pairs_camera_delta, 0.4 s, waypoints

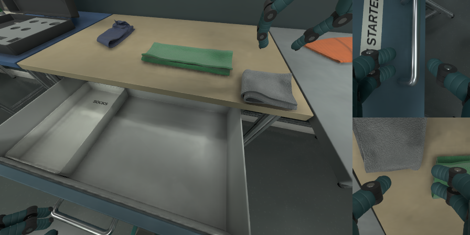R 214 -158 236, 2 39 92, -96 -24 12, 47, tips 0 -33 146, 12 31 147, -12 31 147. L -253 213 223, 69 -13 71, -16 93 34, 36, tips 0 27 145, 12 -26 147, -12 -26 147. Base. Head 15 54. Camera 373, 0 -59 -81

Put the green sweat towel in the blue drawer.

R: position x=-30 y=-48 z=+53 rotation rx=-4.0 ry=-9.0 rz=+5.6 grip=+1 thumb thumb_x=+0 thumb_y=-1 thumb_z=+0 index index_x=+0 index_y=+1 index_z=+0 middle middle_x=+0 middle_y=+1 middle_z=+0 | L: position x=-38 y=-68 z=-51 rotation rx=+0.0 ry=+9.3 rz=+12.7 grip=+1 thumb thumb_x=+0 thumb_y=+1 thumb_z=+0 index index_x=+0 index_y=+0 index_z=+0 middle middle_x=+0 middle_y=+0 middle_z=+0 | head pan=+0.0 tilt=-0.1
